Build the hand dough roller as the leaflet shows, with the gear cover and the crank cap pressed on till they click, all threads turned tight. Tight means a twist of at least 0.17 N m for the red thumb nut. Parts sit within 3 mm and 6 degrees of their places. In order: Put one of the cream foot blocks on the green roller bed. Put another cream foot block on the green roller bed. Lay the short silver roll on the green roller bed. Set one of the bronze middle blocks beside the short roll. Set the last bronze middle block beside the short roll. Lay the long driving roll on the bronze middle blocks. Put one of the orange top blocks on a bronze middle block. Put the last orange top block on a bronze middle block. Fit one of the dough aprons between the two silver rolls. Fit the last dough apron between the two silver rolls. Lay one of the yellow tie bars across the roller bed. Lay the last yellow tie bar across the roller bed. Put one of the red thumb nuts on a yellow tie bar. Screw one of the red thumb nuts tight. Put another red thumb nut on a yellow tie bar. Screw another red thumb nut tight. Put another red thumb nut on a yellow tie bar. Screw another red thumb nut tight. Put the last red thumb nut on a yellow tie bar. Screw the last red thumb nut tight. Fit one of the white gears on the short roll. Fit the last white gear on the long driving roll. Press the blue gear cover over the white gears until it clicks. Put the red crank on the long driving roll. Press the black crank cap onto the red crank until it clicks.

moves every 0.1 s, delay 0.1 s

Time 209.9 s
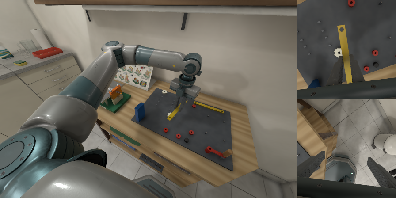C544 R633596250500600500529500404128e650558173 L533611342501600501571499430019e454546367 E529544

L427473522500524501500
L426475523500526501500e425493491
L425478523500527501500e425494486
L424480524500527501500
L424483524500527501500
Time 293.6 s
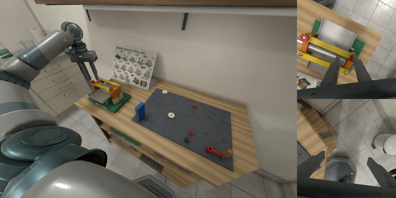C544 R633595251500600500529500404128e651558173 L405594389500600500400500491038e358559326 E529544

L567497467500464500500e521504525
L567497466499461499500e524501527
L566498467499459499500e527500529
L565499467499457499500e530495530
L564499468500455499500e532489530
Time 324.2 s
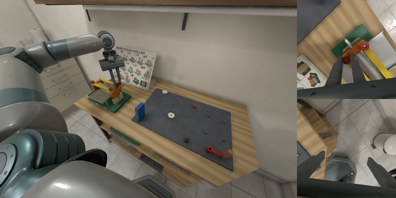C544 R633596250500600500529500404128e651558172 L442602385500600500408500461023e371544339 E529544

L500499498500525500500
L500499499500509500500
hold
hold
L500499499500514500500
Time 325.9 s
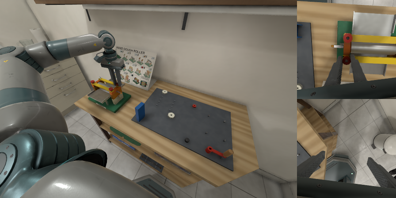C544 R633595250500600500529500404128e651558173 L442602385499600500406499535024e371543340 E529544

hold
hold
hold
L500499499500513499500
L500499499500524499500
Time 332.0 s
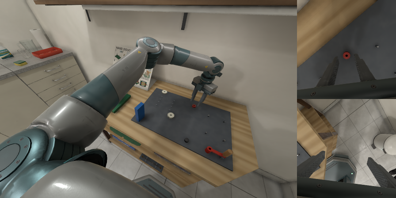C544 R633596250500600500529500404128e650558173 L574627366500600500551500414047e491540355 E529544

L499521499
L499516499
hold
L498504500
L499500500
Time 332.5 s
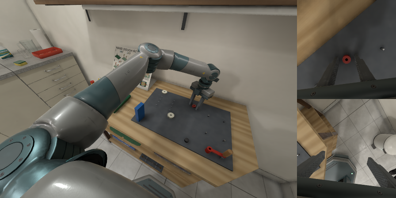C544 R633596250500600500529500404128e650558173 L574636365500600500551500414047e492545355 E529544

hold
hold
L499499499500500500460
L499499499500500500460
L498499499500500500468
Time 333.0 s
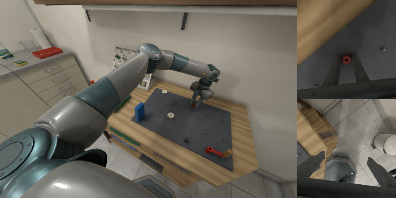C544 R633596250500600500529500404128e650558173 L574636365500600500551500414023e492546355 E529544

hold
L498497500
L498487500
L495476501500499500500
L483467503500496500500
L467466507500491500500
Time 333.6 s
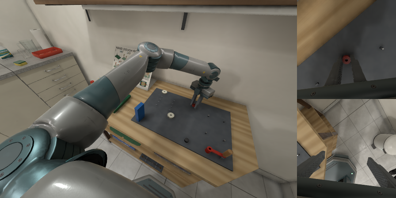C544 R632596250500600500529500404128e650558173 L574633366500600500551500414023e491544355 E529544

L449467512500486500500e452471515
L436469514500482500500e441471516
L429471515499479500500e435472514
L426472515499477500500
L426472516499474501500
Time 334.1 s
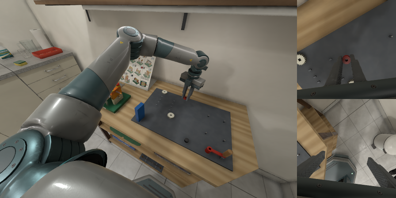C544 R633596250500600500529500404128e650558173 L553619371501600501568500426023e470531362 E529544

L426472516499473501500
L426473516499471501500
L425474516499470501500
L424476517500468501500e434485491
L423478517500467501500e435488488
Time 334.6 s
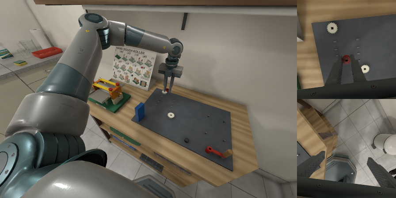C544 R633596250500600500529500404128e650558172 L522608378501600500591499460023e439522363 E529544

L423480517500467501500e436491485
L423482516499467501500
L422484517499467501500
L423486517500467501500
L422488518500467501500
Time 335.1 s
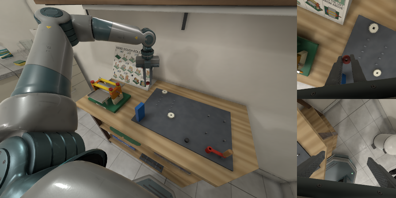C544 R633596250500600500529500404128e650558172 L489599385501600500600499508023e410519356 E529544

L422489517500468501500e445518479
L422491517500469501500e447523478
L421493517500470501500e452522477
L421495518500471501500e457520476
L421496518500472501500e461519476
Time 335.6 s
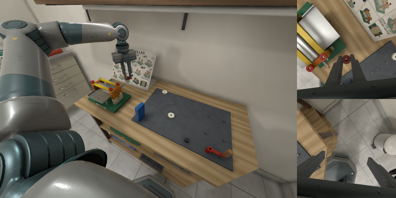C544 R633596250500600500529500404128e651558173 L456595393501600500585499553023e384527346 E529544

L422497518500474501500e466521478
L422497517500477501500e470520479
L425498516500480501500e475518481
L430498515500483501500e480515484
L445498512500487501500e487510489
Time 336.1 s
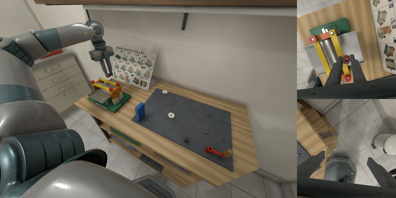C544 R633596250500600500529500404128e651558173 L423594401501600500560500580023e369536336 E529544

L462498508500492502500
L480498504
hold
L497499500
L499499499501500500500
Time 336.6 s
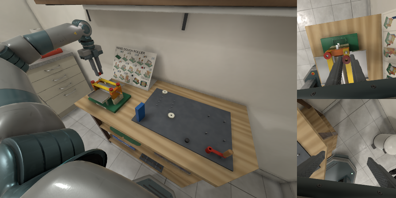C544 R633596250500600500529500404128e651558173 L407594405500600499549501587023e365539332 E529544

hold
hold
L497505501
L494511503
L493514503
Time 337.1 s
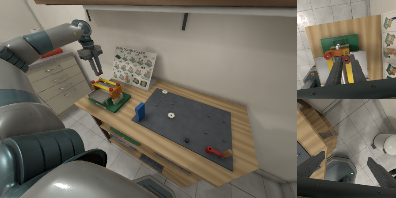C544 R633596250500600500529500404128e651558173 L407594405500600500549500587023e364540332 E529544

L495512502
L497509500
L499508499
L500508499
L500508499
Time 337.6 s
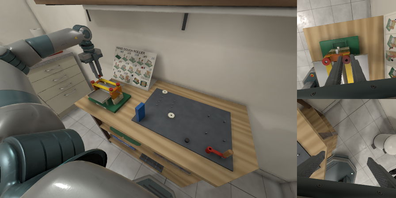C544 R633596250500600500529500404128e651558173 L405599406500600500549500587023e364542332 E529544

L500509499
hold
hold
hold
hold
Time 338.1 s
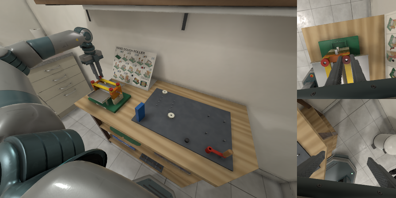C544 R633596251500600500529500404128e651558173 L405601406500600500549500587023e364542332 E529544

L499500499500523500500
L499500499500546500500
L499500499500564500500
L499500499500569500500
L499500499500570500500
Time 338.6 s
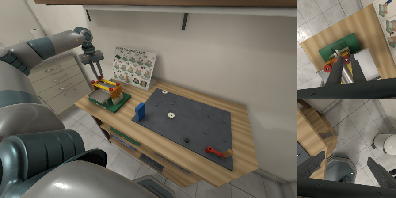C544 R633596251500600500529500404128e651558173 L405602406500600500581500559023e364543332 E529544

L499500499500570500500
L500500499500570500500
L500500499500570500500
L500500499500570500500e502499502
L499500499500570500500
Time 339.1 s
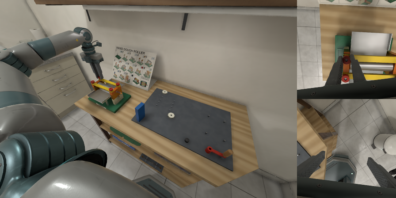C544 R633596251500600500529500404128e651558173 L405602406500600500591500459023e364544332 E529544

L499500499500569500500
L499500498500569500500e501499501
L499500498500570500500
L500500498500570500500
L500499498500570500500
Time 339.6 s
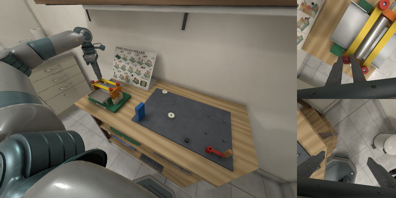C544 R633595250500600500529500404128e651558173 L405601406500600500510500400023e364544332 E529544

L500499498500570500500e502497502
L500499498500570501500
L500499498500570501500
L499499498500569500500
L499499498500569500500
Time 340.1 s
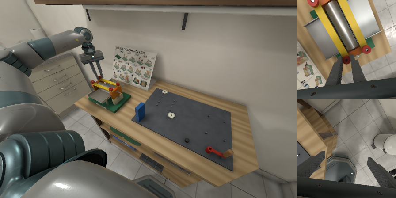C544 R633595250500600500529500404128e651558173 L405601406500600500418500443023e364544332 E529544

L499499498500566500500
L499499498500547500500e502496502
hold
hold
hold
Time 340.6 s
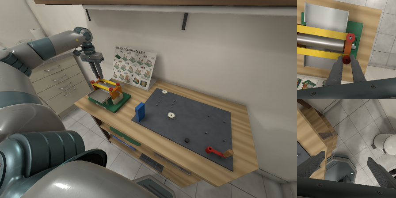C544 R633595250500600500529500404128e651558173 L405601406500600500402500521023e364544332 E529544

hold
L499499498500477500511
L499499498500454500500
L500499499500436500500
L501499499500432500500
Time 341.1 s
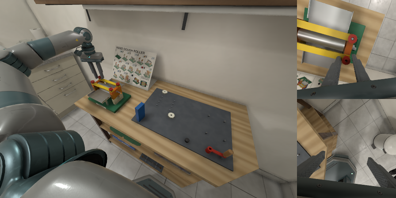C544 R633595250500600500529500404128e651558173 L405602406500600500400500500034e363544332 E529544

L501499499500432500500
L500498499500432500500e502497502
L499499499500431500500
L500498499500431500500
L500499499500431500500
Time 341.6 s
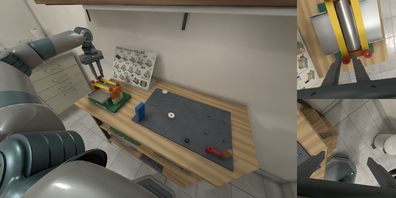C544 R633596250500600500529500404128e651558173 L405602406500600500449499414034e364544332 E529544

L500499499500432500500e502498502
L500499499500432500500
L500499499501431500500
L500499499501431500500
L500499499500431500500e500497499
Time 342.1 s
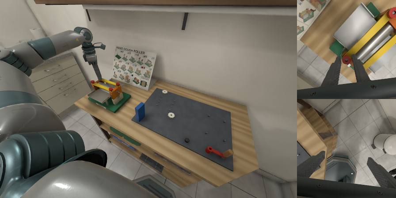C544 R633595250500600500529500404128e651558173 L405601406500600499548499412034e364544332 E529544

L500499499500432500500
L500498499500432500500
L500499499500432500500
L500499499500431500500
L500499499500431500500e501499501
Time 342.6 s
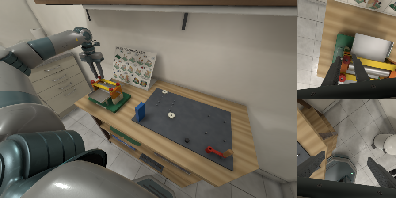C544 R633595250500600500529500404128e651558173 L405601406501600500600499496034e364544332 E529544

L500499499500431500500
L500499499501431500500
L500499499500432501500e501497500
L499499499500432501500
L500498499500432500500
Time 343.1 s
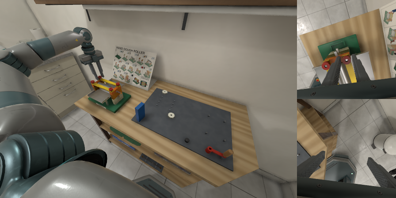C544 R633595250500600500529500404128e651558173 L405602406500600501554499584034e363544332 E529544

L500499499500431500500
L500499498500435500500e502497502
L499499499500454500500
hold
L500499499500493500500
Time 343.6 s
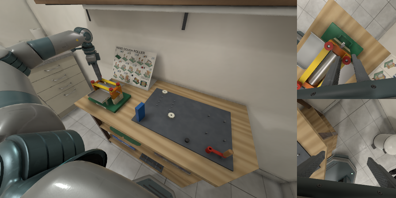C544 R633595250500600500529500404128e651558173 L405602406500600500461500592034e364543332 E529544

hold
hold
L500499499500523500467
L500499499500546500500
L500499499500564500500
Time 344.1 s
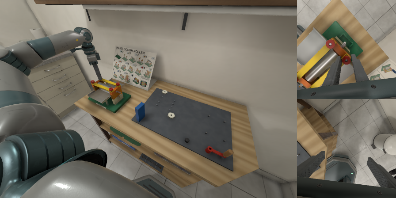C544 R633595250500600500529500404128e651558173 L405602406500600500460500592023e364543332 E529544

L500499499500568500500e501500501
L500499499500569500500
L500499498500569500500
L500499498500569500500e501498501
L500499498500569500500
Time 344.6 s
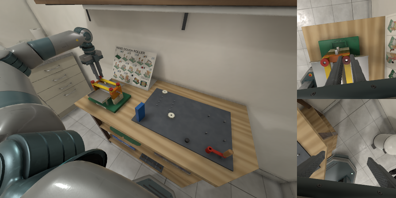C544 R633595250500600500529500404128e651558173 L405602406500600500556500583023e364544332 E529544

L500499498500569500500
L500499498500568500500
L500499498500568500500
L500499498500568500500e502498502
L500499498500569500500
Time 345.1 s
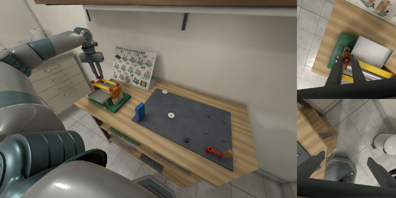C544 R633596250500600500529500404128e651558173 L405602406500600500600500495023e364544332 E529544

L499499498500569500500
L499499498499569500500
L499499498500569500500
L499499498500569500500e502497502
L499499498500569500500
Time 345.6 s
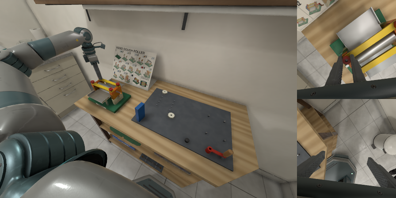C544 R633595250500600500529500404128e651558173 L405602406500600500546500411023e364544332 E529544

L499499498500568500500
L499499498500568501500
L499499499500569501500
L499499499500569501500e503497503
L499499499500569500500
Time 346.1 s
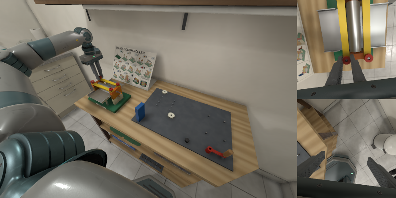C544 R633595250500600500529500404128e651558173 L405602406500600500447500415023e364544332 E529544

L499499499500568501500
L499499499500569501500
L499499499500565501500
L499499499500546501500
hold
